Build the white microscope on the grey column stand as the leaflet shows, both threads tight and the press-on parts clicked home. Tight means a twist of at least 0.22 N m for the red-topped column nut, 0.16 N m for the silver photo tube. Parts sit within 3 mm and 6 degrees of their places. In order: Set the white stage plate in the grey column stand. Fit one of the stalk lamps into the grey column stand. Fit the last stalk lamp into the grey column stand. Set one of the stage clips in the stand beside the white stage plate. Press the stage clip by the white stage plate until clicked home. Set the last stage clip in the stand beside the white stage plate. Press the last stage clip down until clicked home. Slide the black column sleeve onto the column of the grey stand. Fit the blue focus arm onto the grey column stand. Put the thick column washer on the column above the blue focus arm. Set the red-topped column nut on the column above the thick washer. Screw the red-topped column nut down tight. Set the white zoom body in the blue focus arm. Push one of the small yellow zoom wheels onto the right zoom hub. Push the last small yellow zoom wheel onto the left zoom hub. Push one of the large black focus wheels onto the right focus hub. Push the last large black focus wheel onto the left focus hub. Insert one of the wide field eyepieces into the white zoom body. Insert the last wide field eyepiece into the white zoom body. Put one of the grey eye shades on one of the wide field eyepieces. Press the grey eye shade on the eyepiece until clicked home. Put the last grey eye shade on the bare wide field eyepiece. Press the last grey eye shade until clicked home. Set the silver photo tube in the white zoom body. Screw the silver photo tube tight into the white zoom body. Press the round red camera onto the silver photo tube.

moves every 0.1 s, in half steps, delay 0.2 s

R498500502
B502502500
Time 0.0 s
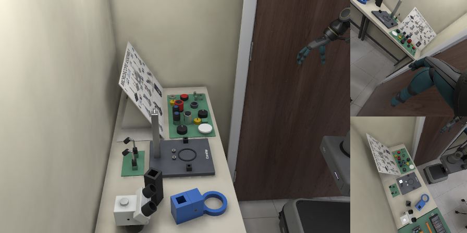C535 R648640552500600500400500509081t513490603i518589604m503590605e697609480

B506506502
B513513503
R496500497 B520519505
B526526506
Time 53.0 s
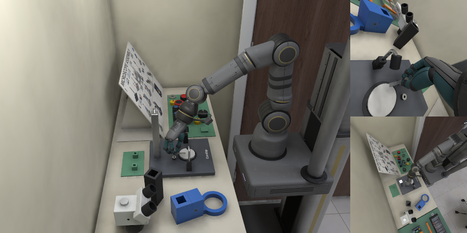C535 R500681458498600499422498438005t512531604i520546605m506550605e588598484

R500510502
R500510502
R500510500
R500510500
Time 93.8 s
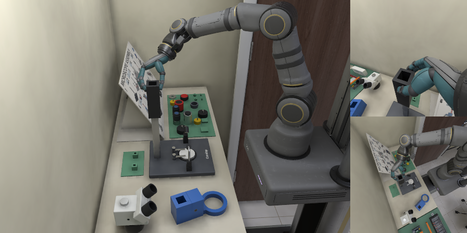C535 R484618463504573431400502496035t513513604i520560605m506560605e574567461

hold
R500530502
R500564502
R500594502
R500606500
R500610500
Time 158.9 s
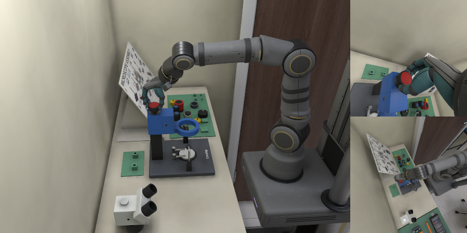C535 R485635462501600499427502568031t512518604i520562605m505561605e582590451

R498498502502626500500
R498500502502614500500t503520495i499490498
R500500502502590498500t502510498i499495499m500496499
R500500502502556498500t501500500i500501500m501500500
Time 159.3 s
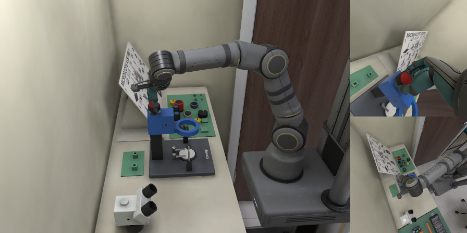C535 R485635462500600499496501600031t512517604i520561605m504560605e562597455

R500500502500516498500t501499500i500501500m500501500
R500500502500478500500t501499500i500502500m500502500
R500498502500446500500t501499500i500503500m500502500
R500498502500422500500t501498500i500503500m500503500
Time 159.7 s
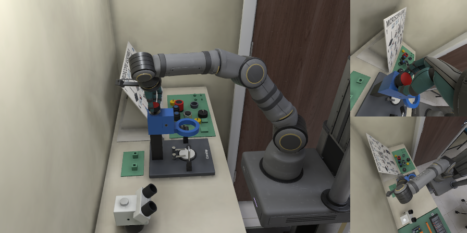C535 R485635462500600500525500597034t511515605i520562606m505562605e557601454

R500498500500402500500t500494500i500506500m500507500
R500500500500384500500t500494500m501506500
R500500500500372500500t500496500
R502500498498366500500t500499500
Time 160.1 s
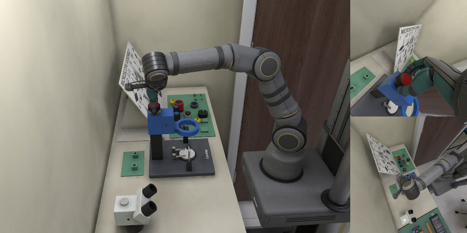C535 R484635462500600500477500597043t512511605i520567606m504567606e572593454

R502498500498366500500
R500496502500370502500
R497496504499370504500
R495496503497370504500
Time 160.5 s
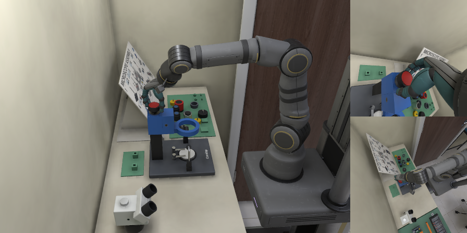C535 R485635462502600500413502550048t512509605i520569606m505569606e587589448

R495496503497366504500
R495496503498364502500
R496498501498364502500e426528590
R496498499498364500500
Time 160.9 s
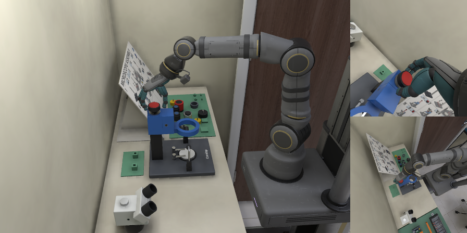C535 R485635462501600501404501473048t512509605i520569606m505569606e583590454

R498498502496370499500
R500500502496380499500
R500502502496400499500t500506500i500495500m500495500
R500502502498424500500t500511500m500490500
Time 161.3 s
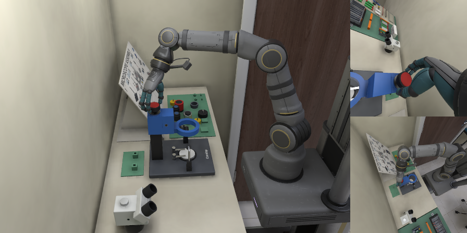C535 R484634462500600501453501412048t512509605i520569606m505569606e567598469

R500502502498452498500t500505500i500495500m500495500
R502500500500476498500t500504500i500494500m500494500
R502500500t500499500i500497500m500499500
Rt501508498i500496499m500495498
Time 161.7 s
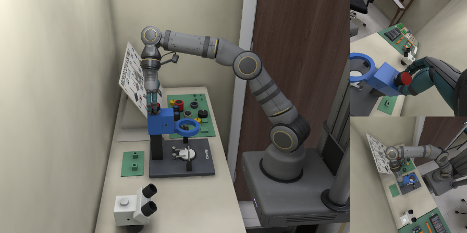C535 R484635462500600500495500400036t512516605i520564606m505564606e556607473

Rt502516496i499493498m500492497
Rt502522494i499490498m500489496
R500498502500514500500i499489498
R500498500500546500500m499488497
R500498500500580500500
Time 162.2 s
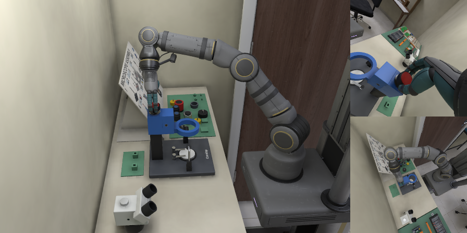C535 R484635462500600500496500400032t513518604i520563605m506562605e557606473

R500498500500608500500t502521495
R500498502500622500500
R500498502500628502500
R500500502500630502500
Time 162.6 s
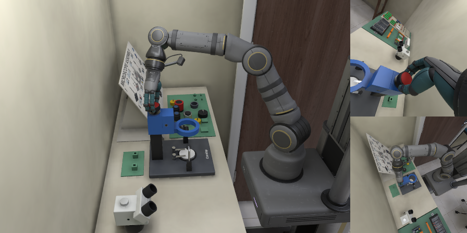C535 R484635462501600500450501414032t513518604i520562605m505561605e572595466

R500500502500630502500t502519495i499491498m500490497
R500500502500628500500t501518495m500491497
R500500502500626500500
R500500500502624500500
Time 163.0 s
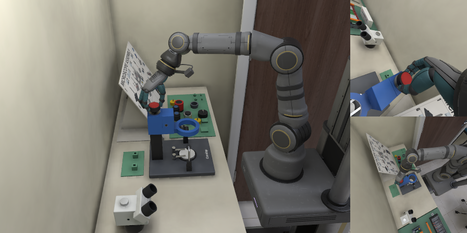C535 R484635462500600500403500476032t513518604i521562605m505562605e586589451

R500500500502626500500t502519495i498490498m499489497
R500500502502628500500
R498498502502630500500t502520495i498489498
R497498504502630500500t502520494m500488496
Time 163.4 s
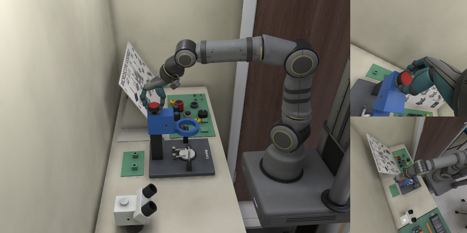C535 R485635462501600499418501558032t513518604i520563605m505562605e586589449

R497498504502630500500
R499498504502628500500
R500500502502618498500e380560512
R500500502502596498500t501513497i500494499m500494498
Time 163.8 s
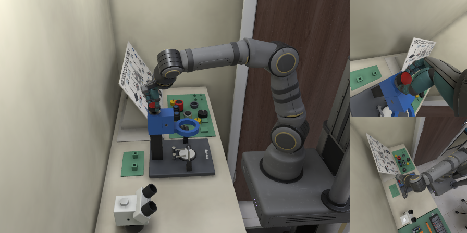C535 R484635462500600499474501596032t512517604i520562605m506561605e568594454

R500500502500562498500t501502500i500499500m500499500
R502498502500524498500t501500500i500501500m500501500
R502500500500484498500t502499500i500502500m500501500
R502500500500452498500t502499500i500503500m500502500
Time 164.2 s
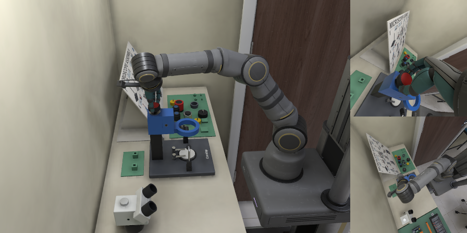C535 R484635462499600500526500597034t511516604i520562605m506562605e555602454

R500498500500426500500t501498500i500503500m500503500
R500498502498406500500t500494500i500506500m500506500
R500498502498386500500t500493500i500504500
R502500500500374500500t500496500i500503500
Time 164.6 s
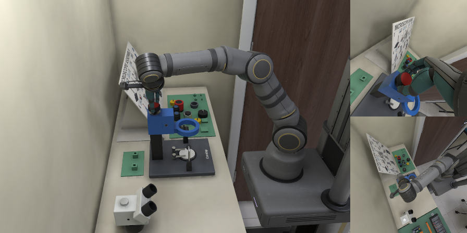C535 R484635462500600500496500600039t513514604i520565605m506565606e566595455

R502500500500368500500t500499500
R502500498500366500500
R500498502498368502500
R497496504499370504500
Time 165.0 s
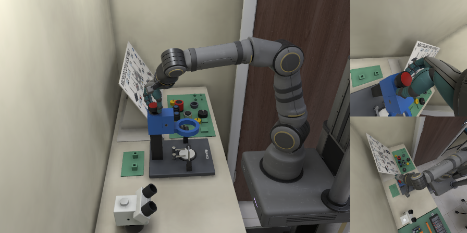C535 R485635462501600500428501570048t513509604i520569605m506569605e585589449

R495494505497370504500
R495496503500368502500
R495498503498364502500
R496498501498362502500e430526589
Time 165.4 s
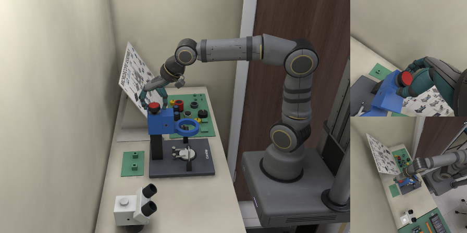C535 R485635462501600501400501498047t513509604i520569605m506569605e586589450

R496498501496362501500
R498498502496368499500
R500500502498378500500
R500500502498394500500t500504500i500496500m500496500
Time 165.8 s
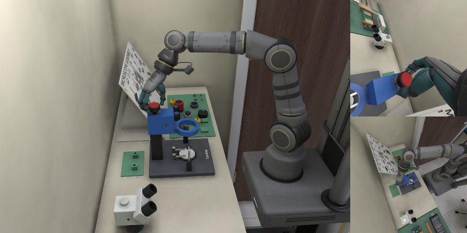C535 R484635462500600501434501425047t513509604i520569605m506569605e573595466

R500502502498420500500t500510500i500495500m500495500
R500502502498448498500t500505500i500495500m500495500
R500502500498472498500t500504500i500495500m500494500
Rt500504500i500499500m500494500
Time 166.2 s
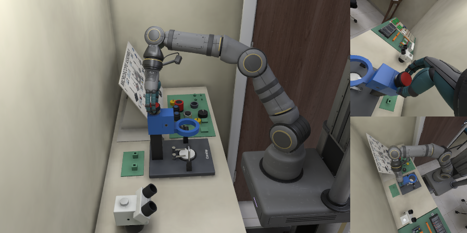C535 R484635463499600500488500401038t513514605i520565605m506565606e558605473

Ri500501500m500499500
Rt500504499i500497499m500497499
Rt501512498i499492499m499493498
R500498500500510500500
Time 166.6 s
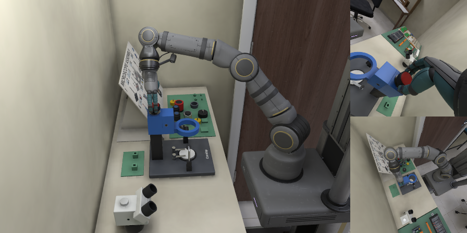C535 R484635462500600500497500400034t513517605i520564605m506563606e556607473

R500498500500540500500t501513497m499492497
R500498500500574500500t501514497i499493499
R500498500500604500500t501517496i499491498m500490497
R500498500502620500500t501518495
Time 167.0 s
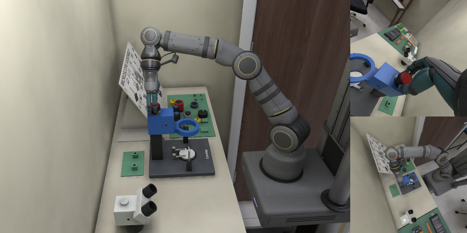C535 R484635462500600500477500403032t513517604i520562605m505561605e562602472

R500498502502628500500i499491498
R500498502500628502500t501520494i499491498m500489497
R500498502500628502500t501522494i499490498m500488496
R500498502500628502500
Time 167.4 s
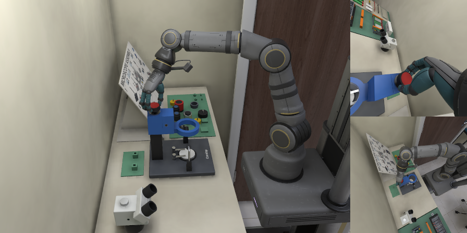C535 R484635462501600500417501445031t513517604i520561605m505561605e579591458

R500498502502626500500
R500500502502624500500t502521494i498490498
R500500502502624498500t502519495m499489497
R500500502502628500500i498491498
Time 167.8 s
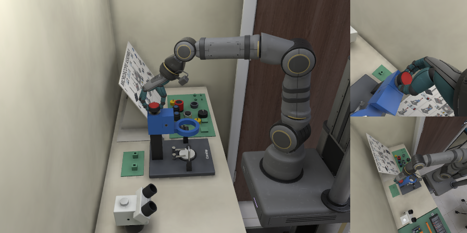C535 R485635462501600500402501519031t512518604i521561605m506561605e588589448

R500498502502630500500t501518495
R499498504502632502500t501518496
R497498504502630500500e385538547
R499498504502628500500
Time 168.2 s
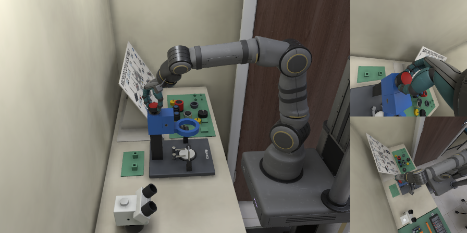C535 R485635462500600499444501583031t513518604i521562605m505561605e580590452

R499498504502618500500
R500500502502602498500t501513497i499495499m500494498
R500500500500570498500t500504500i500499500m500499500
R502500500500534498500t501500500i500501500m500501500
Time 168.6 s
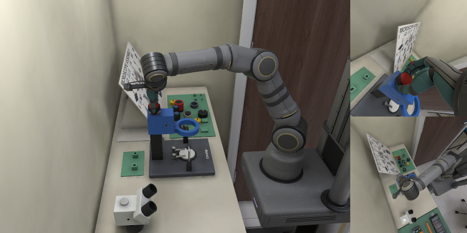C535 R484635462500600500519500598032t512516605i520561605m505560605e559599455

R502498502500490500500t501499500i500502500m500501500
R500500502500456500500t501499500i500502500m500502500
R500498502500428500500t501498500i500503500m500503500
R500500500500410500500t500494500i500506500m500506500
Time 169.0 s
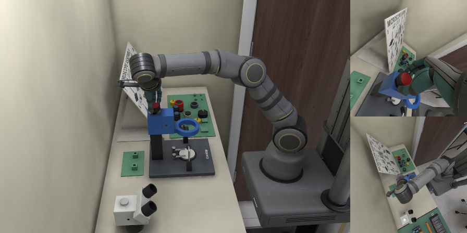C535 R484635462500600500512500599036t513514605i521563605m505563606e558600455

R502498500500390500500t499494499m500506499
R502498500500376500500
R502500500498368500500t499499500m500502500
R500500498498366500500
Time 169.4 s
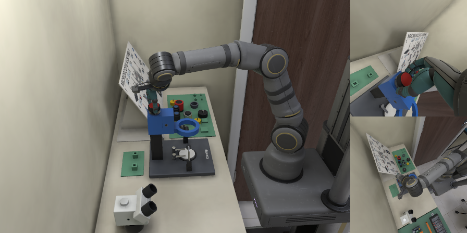C535 R484635462501600500457500590047t513508604i521568605m505568605e575592454

R500498502498366502500
R497496504499368504500t500501500
R497496506499370504500
R495496503499368504500
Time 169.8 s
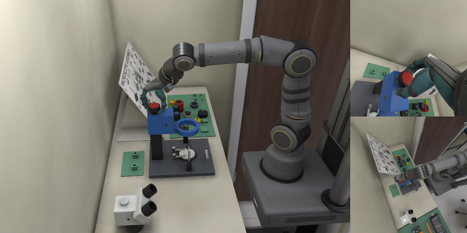C535 R485636462502600500405502531048t512509605i520568605m505569605e588589448

R495496503497366504500
R496496501498364502500e437522588
R496498501498362502500
R498498502498366502500
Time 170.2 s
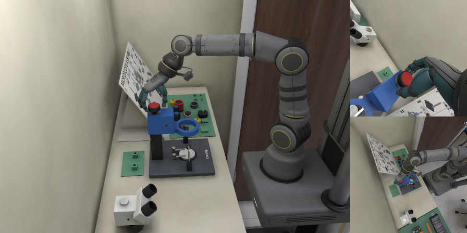C535 R485635462501600501417502444047t513509605i520568605m505569605e581590456

R499500504496376501500
R500500502498390500500t500503500i500497500m500497500
R500502502498416500500t500508500i500495500m500495500
R498502500498440498500t500510500m500495500
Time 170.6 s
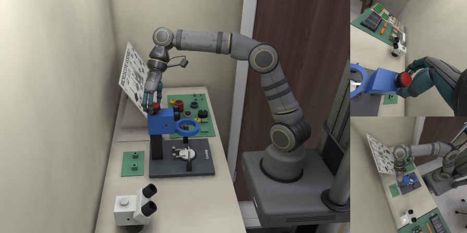C535 R485635462500600500469500405046t513510605i520568605m505569605e565600472

R500502500500468498500t500505500i500495500m500495500
R500500500t500499500i500495500m500495500
R500498500500496500500t500500499i499498500m500497500
Rt500509499i499498500m500497499
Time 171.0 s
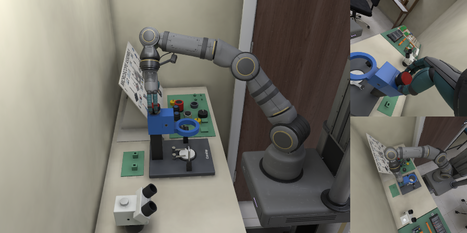C535 R484635462500600500496500400035t513515605i521563605m505563606e557607474

R500500502t501519496i499495499m500494498
R500500502500506500500t501524494i499491498m500491497
R500500500500534500500t501522494i499490498
R500498498500566500500t501522494i499489498m500489497
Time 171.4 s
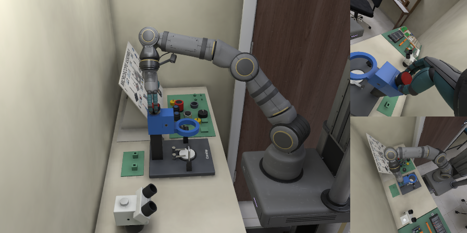C535 R484635463500600500495500400032t513518604i520562605m505562605e556607474

R500498498500598500500m500489496
R498498500500612500500t501519495i499491498m500490497
R498500502500598502500t501516497i499493499m500492498
R498500502500572502500t502516496
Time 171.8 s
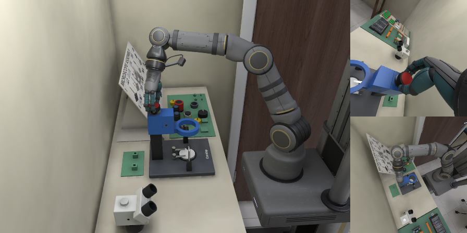C535 R485635462501600500448500414031t512517604i521561605m506562605e571596468

R498500502500550502500t502515497i498494499m499493498
R498500502500544500500
R498498502500542500500t502514497
R498500502500548500500t501516497m500492498
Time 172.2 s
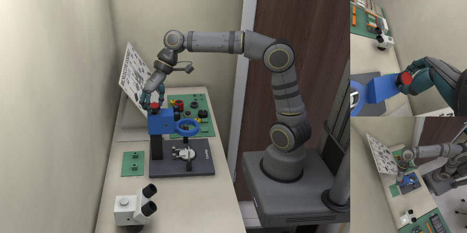C535 R485635462500600500420500441032t513517604i520562605m505562605e579591460

R498500502500572500500t501519495i499492498m500491497
R498500502502600498500t501518496m500492498
R498500502502618500500t500515497i499494499m500493498
R498500502500622500500t501516497i499493499
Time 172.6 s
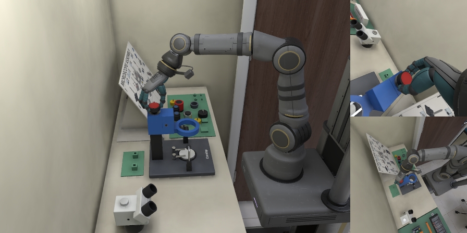C535 R485635462501600500401501487032t513517605i520561605m505562605e585589452

R500500502500624502500t501518496i499492499m500492498
R498500502500624500500t501521494i499490498m500490497
R497500504502626500500t501521494
R497500504502628502500i498490498
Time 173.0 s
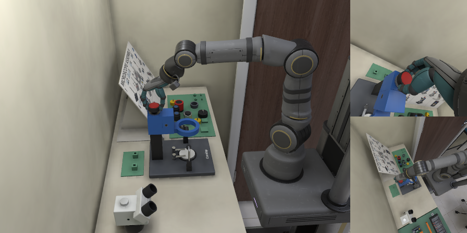C535 R485635462501600499419501558031t513518604i521562605m506562605e587589448

R499498504502630502500t501519495i498491498e395532549
R499498506502630502500
R499500506502622500500t502518495i498492498m499491497
R499500504502610498500t502516497i499493499m499493498
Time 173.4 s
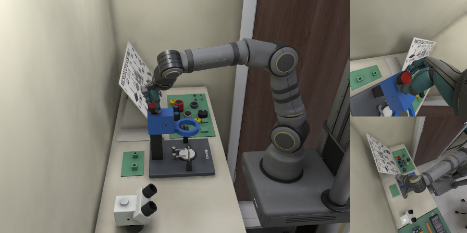C535 R484635462500600499474501596032t513517605i521561605m506562605e570594456

R502500502500580498500t501507499i500498500m500497499
R502500502500546498500t500501500i500501500m501501500
R502500502500502500500t501500500i500502500m501502500
R502500502500468500500t501499500i500502500m500502500
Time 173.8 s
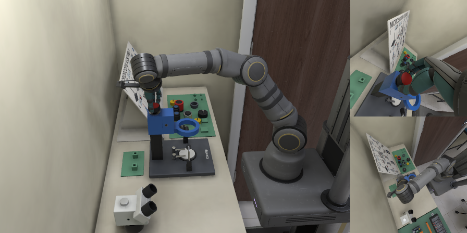C535 R484635462500600500527500596034t512515605i521562605m506562605e555602455

R502500502500436500500t501499500i500503500m500503500
R502498502500416500500t500496500i500505500m500504500
R502498502500394500500t499494500i500506500m500505500
R502498500498378500500
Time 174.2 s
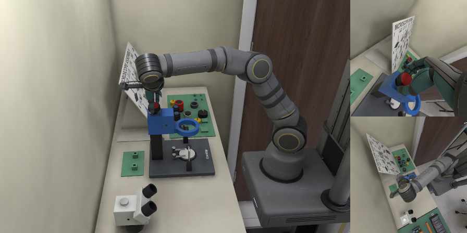C535 R484636462500600500497500600040t513513605i521565605m506565605e564597456

R502500498498368498500t500498500i499502500
R500500498498366500500
R498500500500368502500
R497498504499374504500
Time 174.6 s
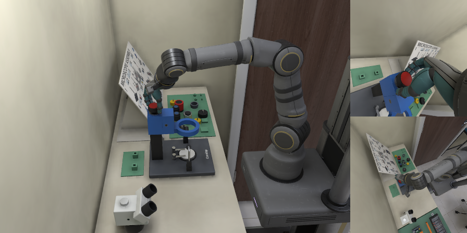C535 R485636462502600499428502570047t513509605i520569605m506569605e583590451

R497496504499374504500
R497496506499372504500
R495496503497366504500
R495496503498364502500e443518585
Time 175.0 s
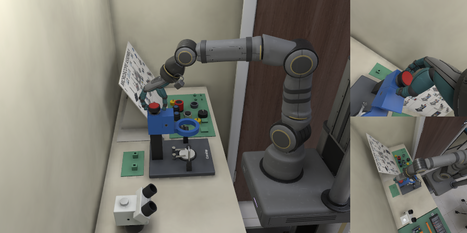C535 R485636462501600501400501500047t513509605i520569605m506569605e587589449

R496498501498364502500
R498498502498364502500
R498498502496370501500
R498500502498382500500t500501500m500499500
